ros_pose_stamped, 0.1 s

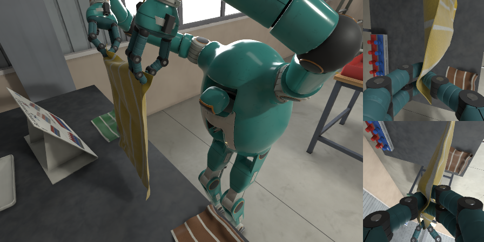R 489 -110 1321, 29 67 -68, -92 -1 -39, 0, tips 0 -4 146, 12 5 148, -12 4 147. L 489 123 1328, 38 -13 -92, -92 -1 -38, 0, tips 0 6 146, 12 -4 148, -12 -3 147. Base. Camera 667 527 1513, -45 -67 -59, -81 58 -4
right_pose: {position: {x: 0.4891, y: -0.1098, z: 1.3214}, orientation: {x: -0.701, y: 0.592, z: 0.117, w: 0.381}}
right_gripper: {position: 0.0000}
right_thumb: {thumb_x: 0.0000, thumb_y: -0.0045, thumb_z: 0.1461}
right_index: {index_x: 0.0115, index_y: 0.0049, index_z: 0.1476}
right_middle: {middle_x: -0.0115, middle_y: 0.0040, middle_z: 0.1467}
left_pose: {position: {x: 0.4886, y: 0.1234, z: 1.3277}, orientation: {x: -0.685, y: 0.699, z: -0.183, w: 0.091}}
left_gripper: {position: 0.0000}
left_thumb: {thumb_x: 0.0000, thumb_y: 0.0062, thumb_z: 0.1464}
left_index: {index_x: 0.0115, index_y: -0.0035, index_z: 0.1478}
left_middle: {middle_x: -0.0115, middle_y: -0.0027, middle_z: 0.1471}
base: {forward: 0.0000, left: 0.0000, turn_left: 0.000}

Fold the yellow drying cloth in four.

right_pose: {position: {x: 0.4718, y: -0.1158, z: 1.3113}, orientation: {x: -0.698, y: 0.599, z: 0.129, w: 0.370}}
right_thumb: {thumb_x: 0.0000, thumb_y: 0.0090, thumb_z: 0.1396}
right_index: {index_x: 0.0115, index_y: -0.0061, index_z: 0.1425}
right_middle: {middle_x: -0.0115, middle_y: -0.0067, middle_z: 0.1418}
left_pose: {position: {x: 0.4713, y: 0.1195, z: 1.3225}, orientation: {x: -0.688, y: 0.702, z: -0.168, w: 0.082}}
left_thumb: {thumb_x: 0.0000, thumb_y: -0.0077, thumb_z: 0.1395}
left_index: {index_x: 0.0115, index_y: 0.0077, index_z: 0.1425}
left_middle: {middle_x: -0.0115, middle_y: 0.0074, middle_z: 0.1426}
